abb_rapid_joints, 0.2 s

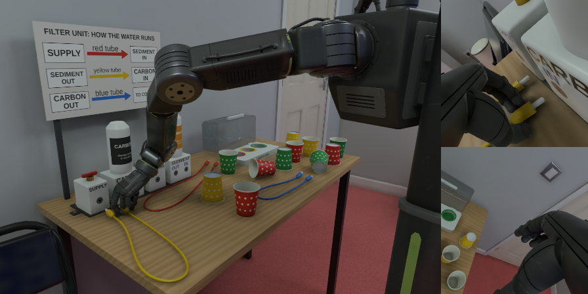R joints 24 136 2 103 133 -69 11, 380 -378 573, 0 0 -100, 100 0 0, 81, tips 13 -10 103, 18 89 104, 3 90 105, -11 90 102, -24 88 86. L joints 78 63 -123 81 50 -67 146, 450 538 13, 13 5 -99, 17 -98 -3, 22, tips 12 -22 105, 20 -57 105, 5 -57 105, -8 -34 56, -18 -33 50. Torso joints 728. Base. Camera -362 755 418, 80 -53 -27, -55 -84 1
T_ROB_R: MoveAbsJ [23.8,135.6,2.0,103.1,132.5,-69.1,11.4], vmax, fine, tool0;
T_ROB_R: g_MoveTo 80.6;
T_ROB_R: Set_thumb [12.5,-10.4,103.3];
T_ROB_R: Set_index [17.7,89.0,104.3];
T_ROB_R: Set_middle [3.3,89.6,105.3];
T_ROB_R: Set_ring [-10.5,89.9,102.2];
T_ROB_R: Set_little [-23.7,87.8,85.8];
T_ROB_L: MoveAbsJ [77.6,62.7,-123.3,80.6,50.3,-66.6,145.6], vmax, fine, tool0;
T_ROB_L: g_MoveTo 22.3;
T_ROB_L: Set_thumb [12.3,-22.2,104.6];
T_ROB_L: Set_index [19.8,-57.1,105.2];
T_ROB_L: Set_middle [5.2,-57.0,105.0];
T_ROB_L: Set_ring [-8.5,-33.6,55.7];
T_ROB_L: Set_little [-17.6,-32.8,49.9];
Set_torso [728.2];
Set_base [0.0,0.0,0.0];

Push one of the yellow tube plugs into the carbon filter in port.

T_ROB_R: MoveAbsJ [23.7,135.6,2.1,103.1,132.6,-69.1,11.4], vmax, fine, tool0;
T_ROB_L: MoveAbsJ [77.4,62.6,-123.4,80.4,50.3,-66.5,145.7], vmax, fine, tool0;
T_ROB_L: g_MoveTo 12.7;
T_ROB_L: Set_thumb [12.4,-28.1,104.5];
T_ROB_L: Set_index [19.8,-53.3,105.1];
T_ROB_L: Set_middle [5.2,-53.3,105.0];
T_ROB_L: Set_ring [-8.5,-33.8,54.9];
T_ROB_L: Set_little [-18.2,-32.7,49.5];
Set_base [0.1,-0.1,0.0];
